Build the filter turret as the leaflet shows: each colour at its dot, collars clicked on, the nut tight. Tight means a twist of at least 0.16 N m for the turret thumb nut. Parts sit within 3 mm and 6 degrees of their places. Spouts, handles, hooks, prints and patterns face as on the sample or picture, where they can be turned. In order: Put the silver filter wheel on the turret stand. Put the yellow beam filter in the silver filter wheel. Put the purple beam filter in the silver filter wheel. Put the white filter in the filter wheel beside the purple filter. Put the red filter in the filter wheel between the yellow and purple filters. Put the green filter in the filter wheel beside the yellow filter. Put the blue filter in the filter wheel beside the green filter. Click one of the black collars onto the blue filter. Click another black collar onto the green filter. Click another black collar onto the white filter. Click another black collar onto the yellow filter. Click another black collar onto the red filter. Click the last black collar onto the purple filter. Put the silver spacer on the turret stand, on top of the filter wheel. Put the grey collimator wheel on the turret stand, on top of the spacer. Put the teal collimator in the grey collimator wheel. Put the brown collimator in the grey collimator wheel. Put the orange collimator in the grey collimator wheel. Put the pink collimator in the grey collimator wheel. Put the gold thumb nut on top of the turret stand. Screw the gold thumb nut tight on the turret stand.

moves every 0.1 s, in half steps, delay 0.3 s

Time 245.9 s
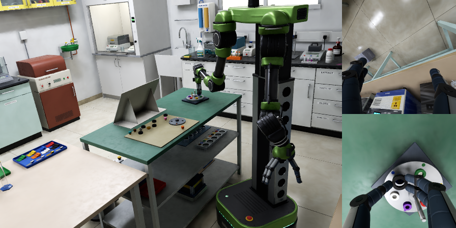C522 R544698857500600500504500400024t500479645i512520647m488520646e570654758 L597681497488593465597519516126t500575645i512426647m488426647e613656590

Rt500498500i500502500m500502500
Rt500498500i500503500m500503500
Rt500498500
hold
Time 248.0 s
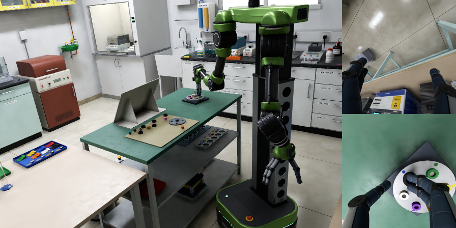C522 R544698863500600506504506400033t500474646i512524645m488524645e569653761 L597681496487593465597519516126t500575645i512426647m488426647e613656590

Rm500503504
Ri500504504m500504504
Ri500505504
R502536500i500505504m500505504
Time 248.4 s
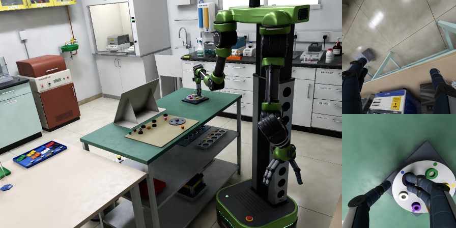C522 R543698863499600505504505400032t500474646i512523644m488523644e569653761 L597682496487593465597519516126t500575645i512426647m488426647e613656590

R502512500i500506504m500505504
R502482500
R500446498502504500500i500507504m500506504
R499410494502508500500i500507503
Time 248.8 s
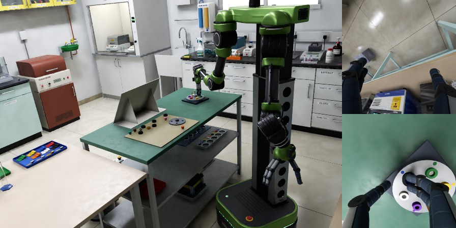C522 R543698863499600505504505400032t500474646i512523645m488523645e569652762 L597682496487593465597519516126t500575645i512426647m488426647e613656590

R488384476502512500500i500500499m500500499
R476382453500514500500i500497498m500497498
R455412425500514502500i500496498m500497498
R438450403498512500500
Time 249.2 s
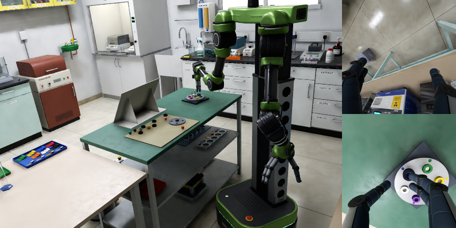C522 R543689863500600505501505400038t500474646i512529650m488529649e569653762 L597681498488593464597519516126t500575645i512426647m488426647e613656590

R425486389i500499499
R422506382498506500500
R422516380
R422520378498502502500
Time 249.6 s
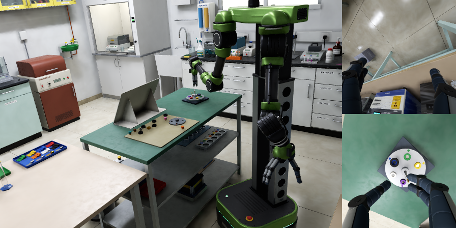C522 R535676850500600505494505400034t500474646i512526647m488525647e566654758 L597681497488593465597519516126t500575645i512426647m488426647e613656590

R422520378
R422522378
R420522380496498499500
R420522380496496499500
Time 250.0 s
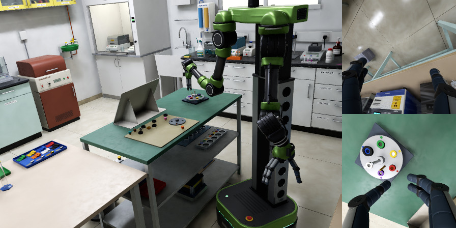C522 R522678830500600505492505400034t500474646i512525647m488525647e565657747 L597681497488593465597519516126t500575645i512426647m488426647e613656590

R422522380
R422522380498494502500
R422522380498494502500
R420522380498492502500
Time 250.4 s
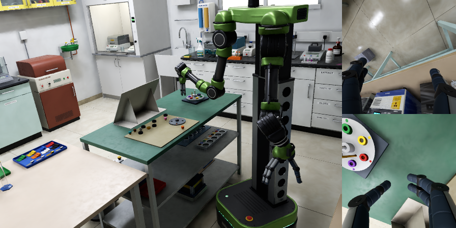C522 R510681812500600504493504400034t500474646i512525647m488525647e565659737 L597681497488593465597519516126t500575645i512426647m488426647e613656590

R420522380498492500500
R422522380496492499500
R422520380496492499500
R422520380496492501500
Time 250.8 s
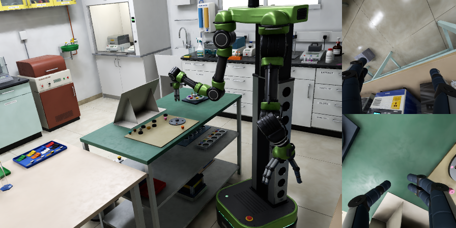C522 R495685790500600503497503400034t500474646i512525647m488525647e565660732 L597681497488593465597519516126t500575645i512426647m488426647e613656590

R420520380498492502500
R420520380498494502500
R420522380498494502500
R420520380
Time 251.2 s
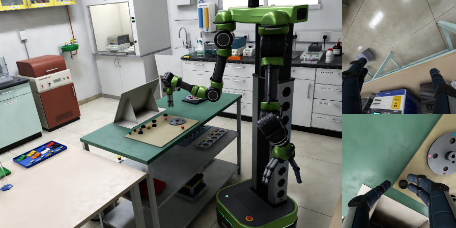C522 R483688772500600502501502400034t500474646i512525647m488525647e561660729 L597681497488593465597519516126t500575645i512426647m488426647e613656590

R422520380498496500500
R422520380
R424524383
R427526389498500502500
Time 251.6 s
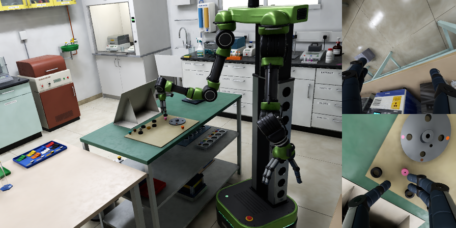C522 R468693749500600502504502400034t500474646i512525647m488525647e553658725 L597681497488593465597519516126t500575645i512426647m488426647e613656590

R444530415
R462528442
R481520470
hold
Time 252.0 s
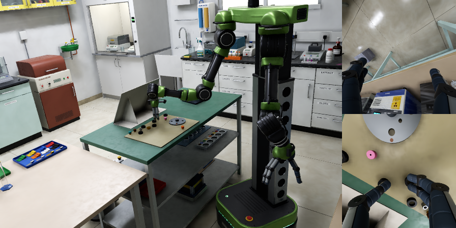C522 R456696732500600502505501400034t500474646i512525647m488525647e542654720 L597681497488593465597519516126t500575645i512426647m488426647e613656590

R500504498
hold
R502500502498500500500
hold
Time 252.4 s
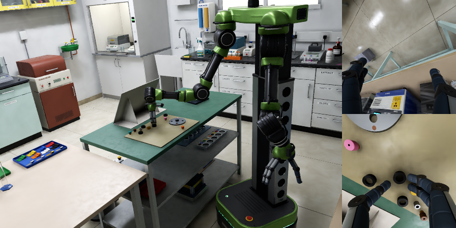C522 R451700724500600501505501400034t500474646i512525647m488525647e538651717 L597681497488593465597519516126t500575645i512426647m488426647e613656590

hold
hold
hold
hold
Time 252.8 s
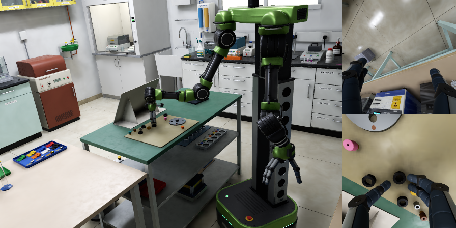C522 R451700724500600500505500400034t500474646i512525647m488525647e538651717 L597681497488593465597519516126t500575645i512426647m488426647e613656590

hold
R502498502
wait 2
R502514502500502500500
R500528502
R500536502
R502534502t500505500i500496500m500494500
R502522502i500495500
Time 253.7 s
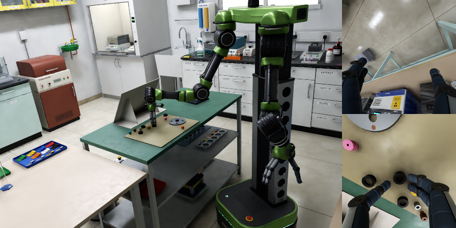C522 R451701725500600500504500400034t500474646i512525647m488525647e538651717 L597681497488593465597519516126t500575645i512426647m488426647e613656590

Rt500505500i500495500
Rt500503499i500499500m500497499
Rt500506498i500496499m500494498
Rt500510496i500493498m500492497
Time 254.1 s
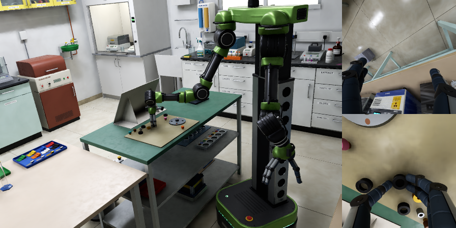C522 R451706725500600500504500400027t500478646i512522647m488521647e538651717 L597681497488593465597519516126t500575645i512426647m488426647e613656590

Rt500510496i500493497m500492497
Rt500511496i500492497m500491497
Rt500510497
R504490503i500491498
R503476505
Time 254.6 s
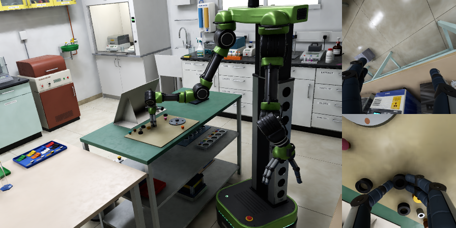C522 R451706725500600500504500400023t500480645i512521646m488520646e538651717 L597681497488593465597519516126t500575645i512426647m488426647e613656590

R516462521500502500500
R540456550500506500500
R563462578500510500500
R580472600500512502500
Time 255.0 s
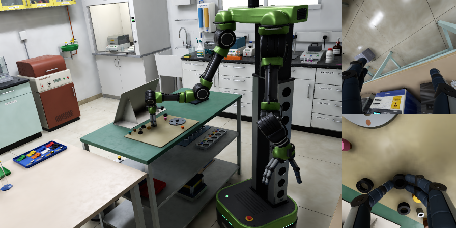C522 R451705725500600500504500400023t500480645i512521646m488520646e538652717 L597681497488593465597519516126t500575645i512426647m488426647e613656590

R586484607500514500500
R590492610500516500500
R590494610500518500500
R590494610500520500500
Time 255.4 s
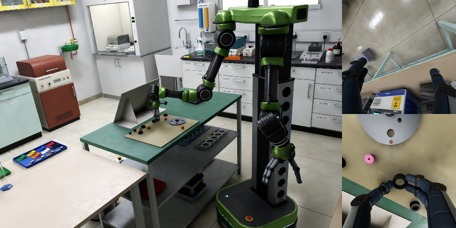C522 R459699735500600500499500400023t500480645i512521646m488520646e545655721 L597681497488593465597519516126t500575645i512426647m488426647e613656590

R590494612500522500500
R590494612502524498500
R590496612502524498500
R590496610500524498500
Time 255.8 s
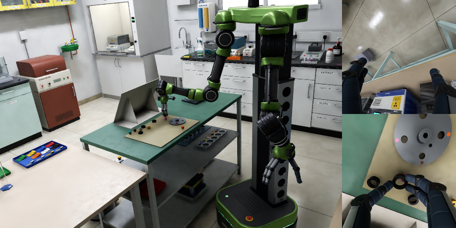C522 R472698751499600500491499400023t500480645i512521647m488520646e557659725 L597681497487593465597519516126t500575645i512426647m488426647e613656590

R590496610500526500500
R590496610500526500500
R590494610502526500500
R590494610502526498500
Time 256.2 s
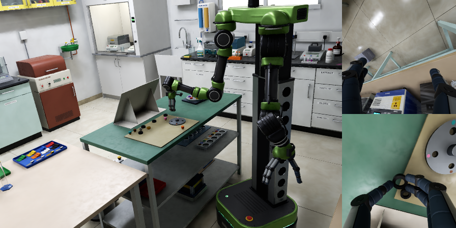C522 R489697772500600500476500403023t500480645i512521647m488520646e564660728 L597681497487593465597519516126t500575645i512426647m488426647e613656590

R590494610502526498500
R590496612500526498500
R590496612500524500500
R590496610500524500500
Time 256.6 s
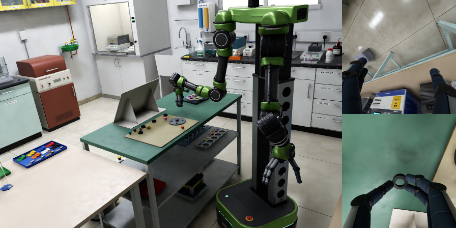C522 R501696788499600499464499407023t500480645i512521647m488520646e568661730 L597681497487593465597519516126t500575645i512426647m488426647e613656590

R590494610502522500500
R590494610502522498500
R590494610502520498500
R590494612500518498500
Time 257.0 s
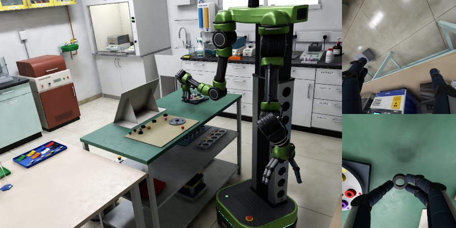C522 R518696809499600499449499414023t500480645i512521647m488520646e568660735 L597681497487593465597519516126t500575645i512426647m488426647e613656590

R590496610500518500500
R588500607502516500500i500490497m500492498
R575506591502512500500
R555514567502508498500
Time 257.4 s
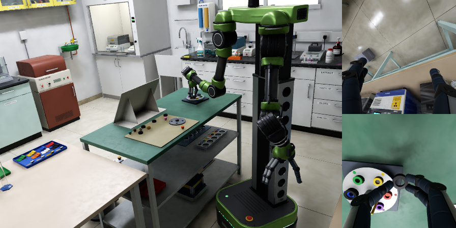C522 R532695827500600499439499421023t500480645i512521647m488520646e567659743 L597681497487593465597519516126t500575645i512426647m488426647e613656590

R535514541
R519510520
R509504508500502500500t500502500i500499500m500497500
Rt500495502i500504502m500503501
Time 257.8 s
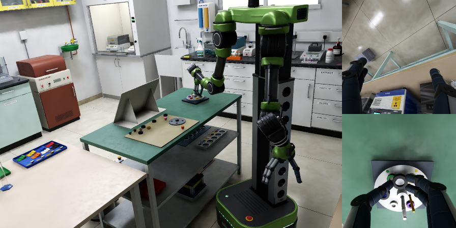C522 R545696843499600499433499426023t500480645i512521646m488519646e567656753 L597681497488593465597519516126t500575645i512426647m488426647e613656590

Ri500504502
hold
hold
Rt500496502i500503501m500504501
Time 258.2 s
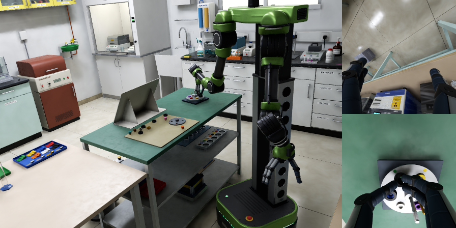C522 R547697845500600500432500426007t500489642i512513644m488513645e568655754 L597681497488593465597519516126t500575645i512426647m488426647e613656590

Rm500503501
R500498498t500497501
hold
hold
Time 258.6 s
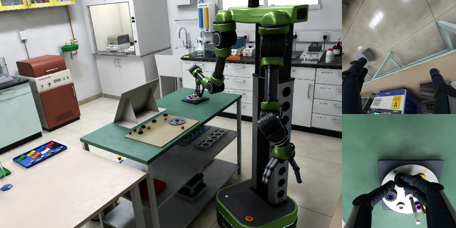C522 R547697845500600500432500427016t500483645i512517646m488517646e568655754 L597681497488593465597519516126t500575645i512426647m488426647e613656590

R502500500
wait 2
R502500500502508500500t500492500i500508500m500509500
R500500498502514500500
hold
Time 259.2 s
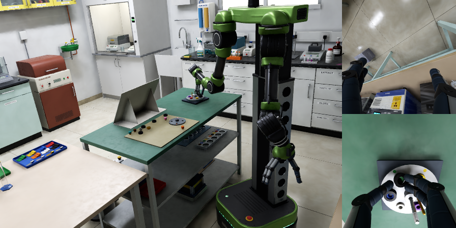C522 R547697845500600500432500426021t500480646i512519647m488518646e568656754 L597681497488593465597519516126t500575645i512426647m488426647e613656590

R501502496500508500500
R500506498m500501500
R500510498
R502514500
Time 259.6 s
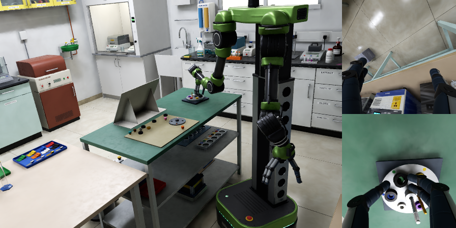C522 R547697845500600500428500430036t500473646i512526647m488526647e567655754 L597681497488593465597519516126t500575645i512426647m488426647e613656590

R502516500
R504512501
R504508503t500502500i500498500m500497500
Rt500504499i500497499
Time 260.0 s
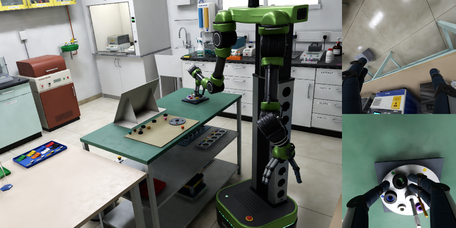C522 R547699845500600500427500431037t500472646i512527647m488527647e567655754 L597681497488593465597519516126t500575645i512426647m488426647e613656590

R503500505t500502500i500498500m500498500
Rt500503499i500497499m500498499
Rt500499500i500500501m500499500
Rt500499500i500501500m500500501
